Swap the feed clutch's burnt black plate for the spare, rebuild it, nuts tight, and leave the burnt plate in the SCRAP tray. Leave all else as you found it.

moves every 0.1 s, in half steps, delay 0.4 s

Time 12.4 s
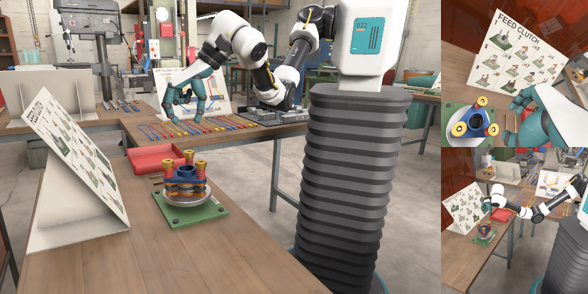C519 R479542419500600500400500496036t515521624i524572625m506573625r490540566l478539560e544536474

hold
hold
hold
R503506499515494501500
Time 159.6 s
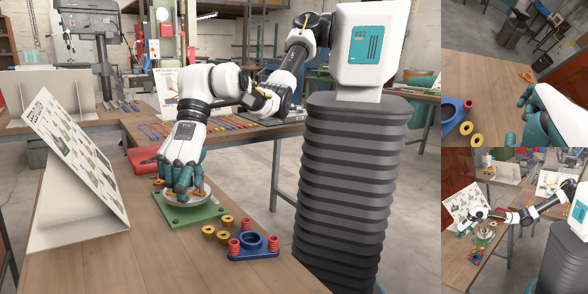C519 R485566367500600500476500403029t516517607i516577608m506544574r490540566l479539560e537536454

B550499501
B550499501
B551499500
B549499500
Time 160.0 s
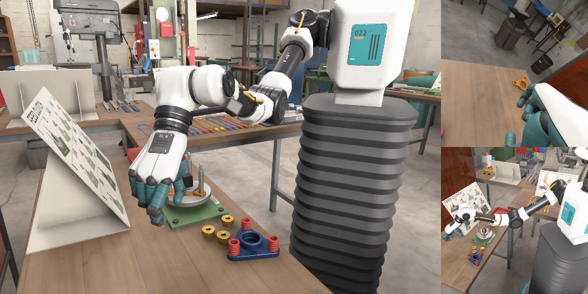C519 R478567350500600500476500403029t516517607i516577608m506544574r490540566l479539560e530536438

B548499501
B547499501
B545499501
B542499500
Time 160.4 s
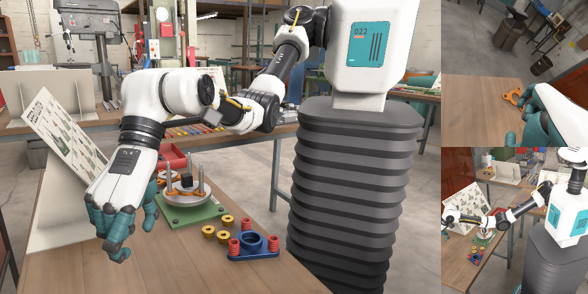C519 R469567331501600500476500403029t516517607i516577608m506544574r490540566l479539560e521536419

B539500500
B535500500
B530499501
B526499501
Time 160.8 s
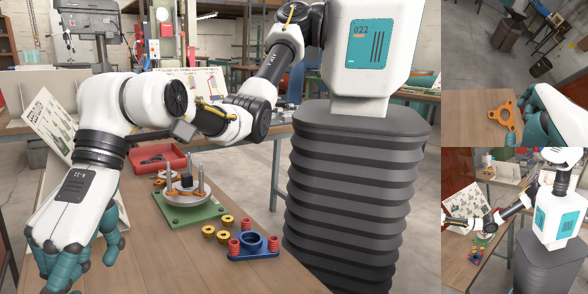C519 R462567313501600500476500403029t516517607i516577608m506544574r490540566l479539560e513536401

B521500500
B516500500
B511500500
B506500500
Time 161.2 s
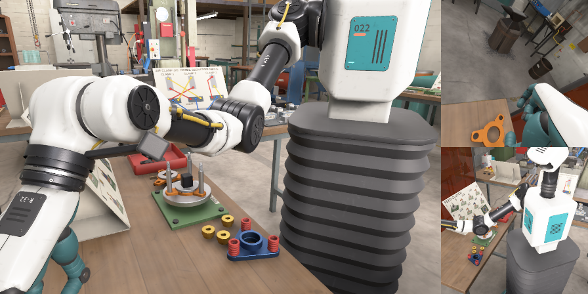C519 R457567300500600500477500403029t516517607i516577608m506544574r490540566l479539560e508536388

hold
hold
hold
hold
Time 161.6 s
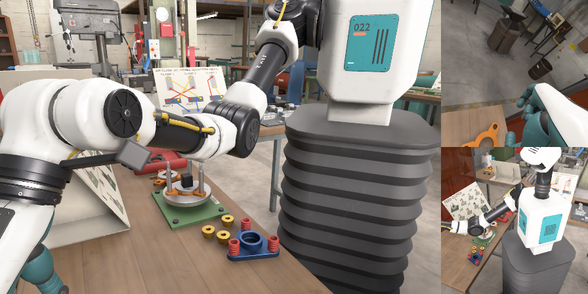C519 R454567295501600500477500403029t516517607i516577608m506544574r490540566l479539560e505536381

hold
R497532501
R492566505500502500500
R488590508
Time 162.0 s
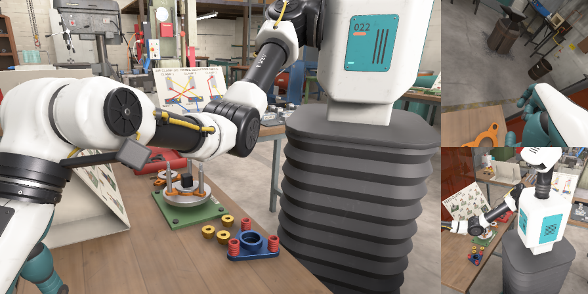C519 R454566295500600500477500403029t516517607i516577608m506544574r490540566l479539560e504536381

R489580506
R496550505
R501516503
hold
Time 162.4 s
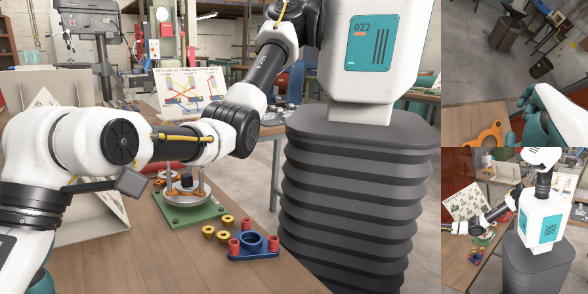C519 R453576295501600500476500403029t516517607i516577608m506544574r490540566l479539560e504537381

hold
hold
R506514500
R510532497
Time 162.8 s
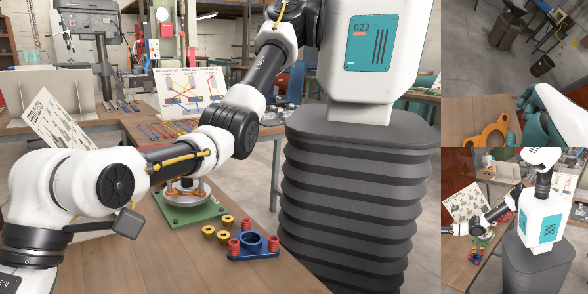C519 R451585296501600500476500403029t516517607i516577608m506544574r490540566l479539560e504538382

R511540500
R506532500
R504528501
R502522501
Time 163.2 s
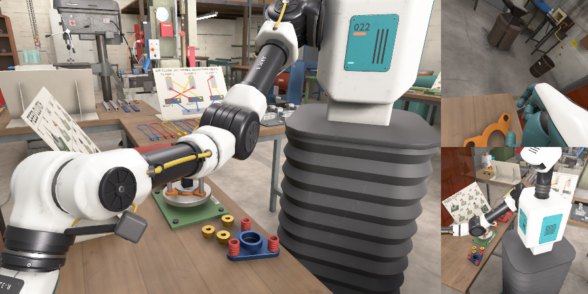C519 R452587295501600500476500403029t516517607i516577608m506544574r490540566l479539560e505538382

hold
R503502503
hold
hold
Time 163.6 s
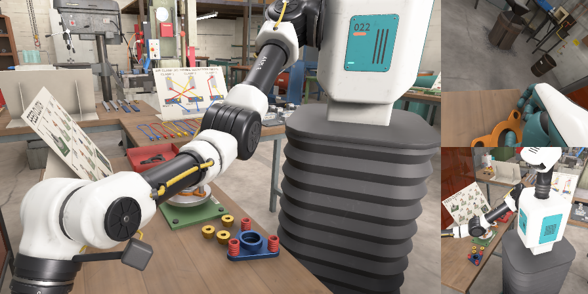C519 R452595295501600500476500403029t516517607i516577608m506544574r490540566l479539560e505538382

Rt502512500i502488500
hold
Ri501488500
Rt500499499i500499499
R504502501502500501500t500504498i501493497m500500498r500500498l500500498
Rt500510496i502488494m500500497r500500497
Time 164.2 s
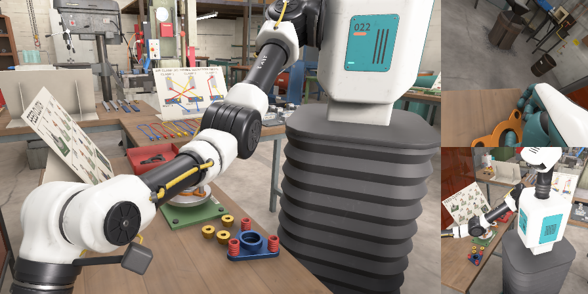C519 R452595295501600500476500403027t516518607i516575607m506544574r490540566l479539560e505537381

Rt501513496i503486494m500500497l501500497
R505500504t501514496i503484494m500500497r500500497
Rt501515495m500500497r500500497l501501497
Rm500500497
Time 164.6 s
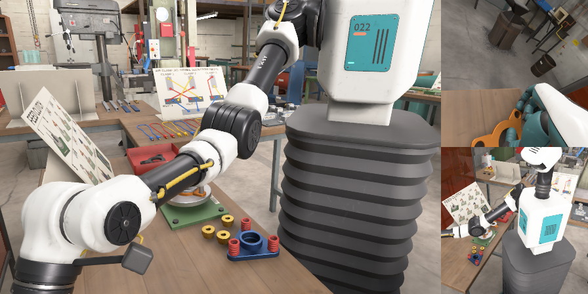C519 R452595295500600500476500403020t517522606i517570607m506544574r490540566l479539559e505537381

Rm500500497r500500497l500500498
R505494504m500500497l500500498
R505484504m500500497r500501497l500500498
R503464503
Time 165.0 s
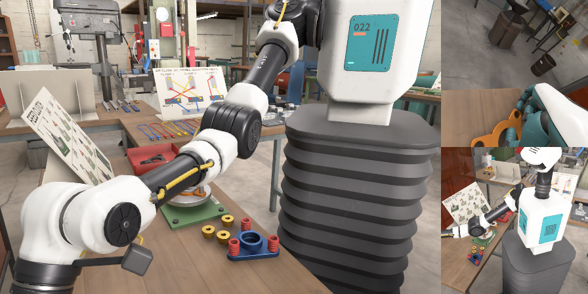C519 R452595295500600500476500403019t517522607i518569607m506544570r490540562l479539556e505537381

R501440503t501516494m500500497r500501498l500501498
R492426516500502500500
R479424539500504500500
R465426557500506500500m500501499r500501499l500501499
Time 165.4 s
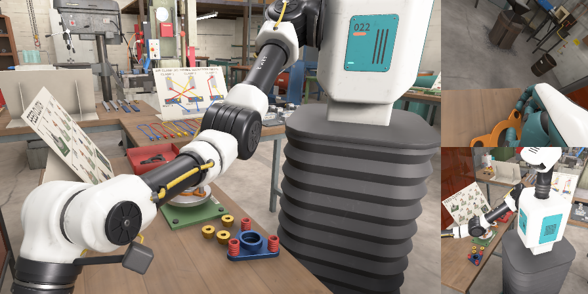C519 R453595295500600500476501403019t517523607i518569608m506544566r490540559l479540553e505538381

R460428564500506500500
R458428565500508500500
R459428568500508500500t501516492r499501499
R459428568501506498500
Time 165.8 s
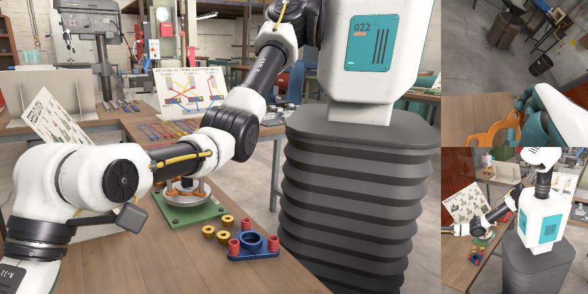C519 R450582299500600500474500403019t517522608i518568608m506544563r490541557l478541552e504541385

R459426568501506498500
R467442552503506499500
R486468527
R500488506
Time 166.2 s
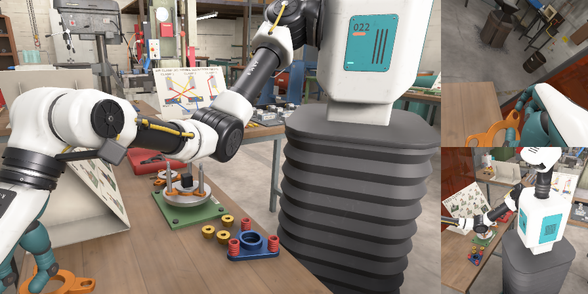C519 R442569312499600499469499405019t517522608i518568608m506545563r490542556l478542551e496543395

hold
hold
B498500500
B491500500
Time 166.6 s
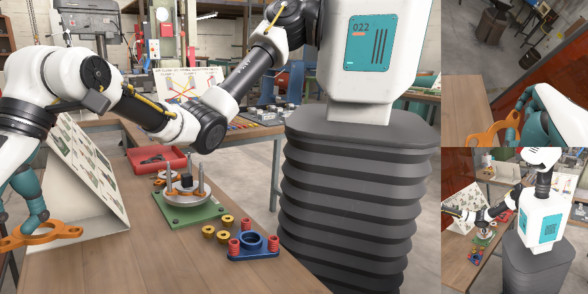C519 R435558322500600500466500406019t518522608i518568608m506545563r490543556l478542551e489541401

B480501500
B468502499
B458502499
B449502499
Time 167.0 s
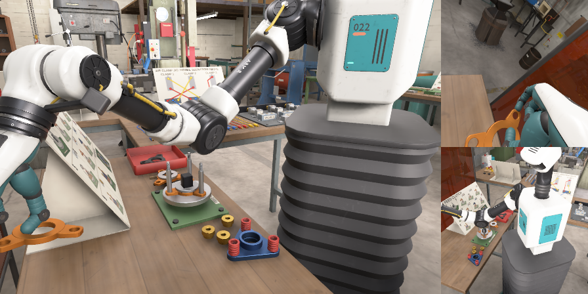C519 R435559322500600500466500406019t518522608i518568608m506545563r490543556l478542551e489541402

B442502499
B436503499
B432503499
B430503499
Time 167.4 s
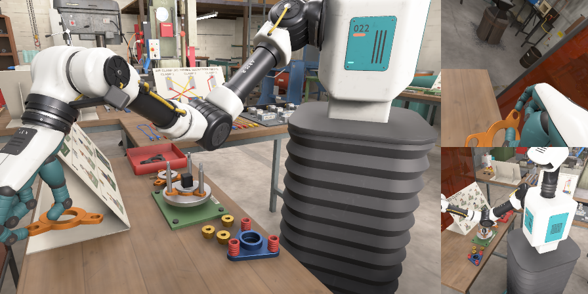C519 R440559333500600500466500406019t518522608i518568608m506545563r490543556l478542551e493542413

B429503498
B430503498
B433503498
B437502499
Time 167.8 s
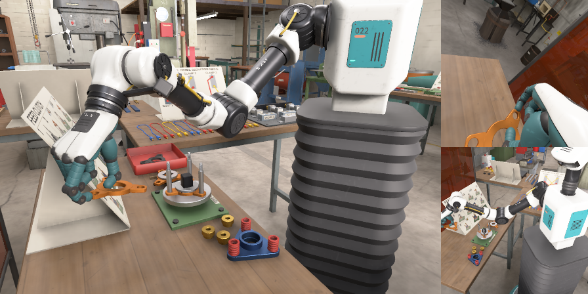C519 R451558357500600500466500406019t518522608i518568608m506545563r490543556l478542551e504542436

B443502499
B452502499
B462502499
B472501500
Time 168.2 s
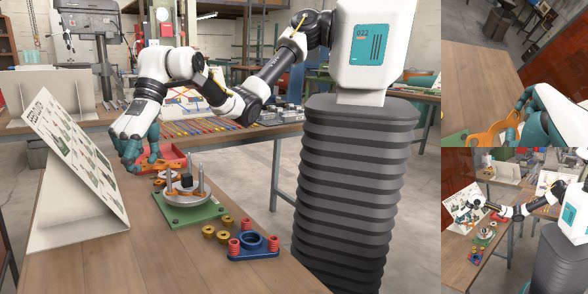C519 R463558383500600500465500406019t518522608i518568608m506545563r490543556l478542551e517541462

B482501500
hold
hold
hold
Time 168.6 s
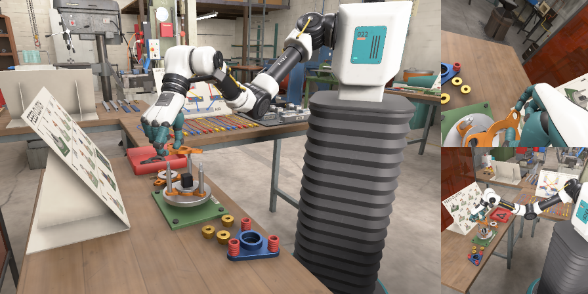C519 R472558403500600500465500406019t518522608i518568608m506545563r490543556l478542551e526541481

hold
hold
hold
R495476519503502499500
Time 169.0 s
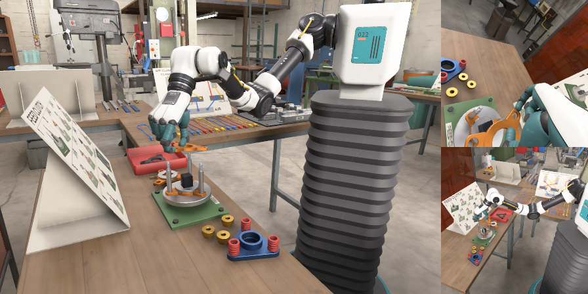C519 R473558407500600500465500406019t518522608i518568608m506545563r490543556l478542551e528541485

R480464535505504498500
R463472558508506495500
R455498577512506492500
R455530579512508492500
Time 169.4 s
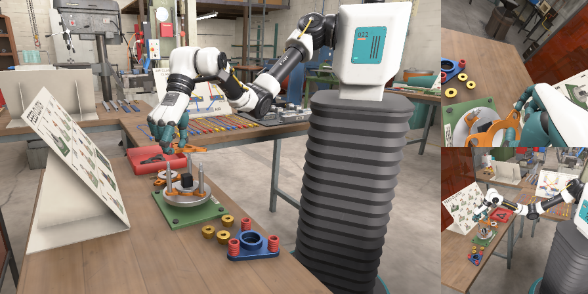C519 R473558406500600500465500406019t518522608i518568608m506545563r490543556l478542551e528541485

R460552570508508495500
R470574557507506494500
R475584548506504496500
R478590541506504496500
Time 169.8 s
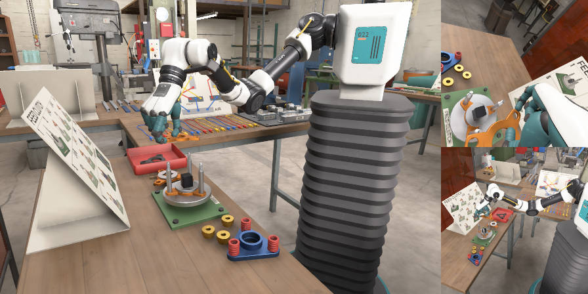C519 R466555417504600506462507408019t518522608i518568608m506545563r490543556l478542551e521538492

R479584537505504498500
R488550525
R498516512502500501500
Rt500517491i502486494
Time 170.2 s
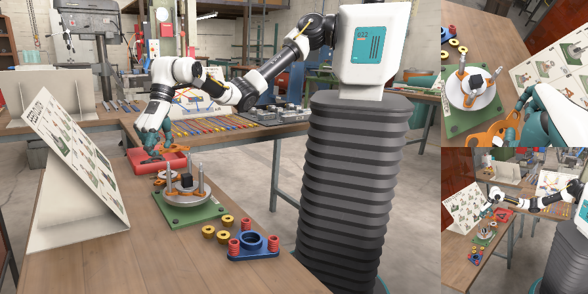C519 R459570430508599510458513410019t518522608i518568608m506545563r490543556l478542551e518539502

hold
hold
hold
R503512497500492500500
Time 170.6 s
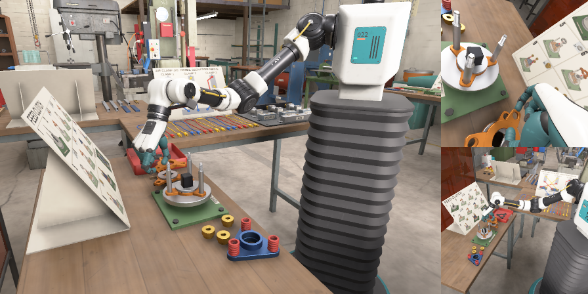C519 R456582435510599512457515411019t518522608i518568608m506545563r490543556l478542551e518541505

R504528495498484499500
R506530496498486499500
R504518500
R504506501
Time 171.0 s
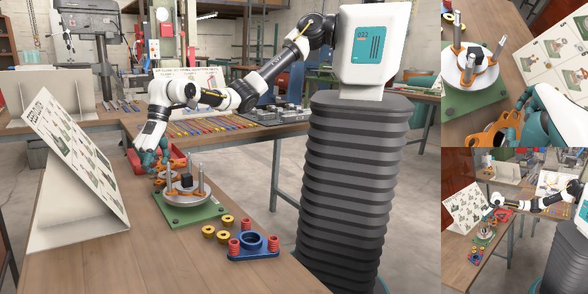C519 R456582435509599513457516411019t517523608i518569608m506545563r490543556l478542551e519541505

hold
hold
Rt500512495i501488495
Rt500504499i500496499
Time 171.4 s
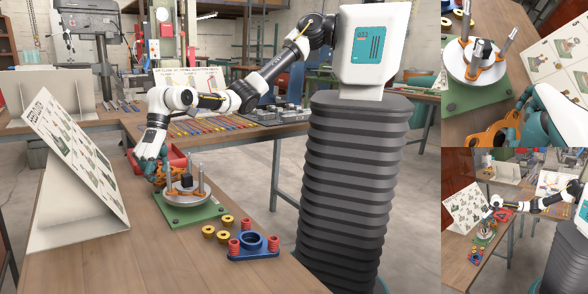C519 R456588434509599512464515408019t517523607i518569608m506545563r490543556l478542551e519542503

Rt500499500i500501500
Rt500497500i501504500
Rt499494500i500506500
Rt499493499i499509499m500499505r500500503l500498504
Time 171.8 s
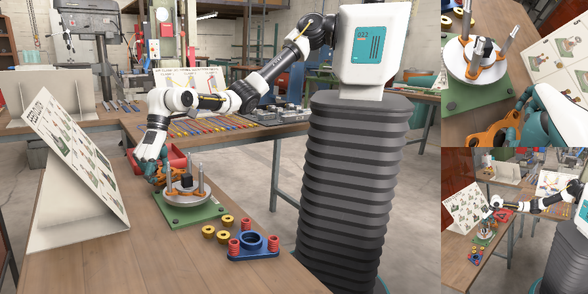C519 R456589434509599512464515408019t517523608i517569608m506545563r490543556l478542551e520542503

Rt499496499i499506499m500498507r500499504l500499503
Ri499503499m500498508r500498507l501498506
Rm500500506r500499504l501500503
Rm500501504r500501504l500500503
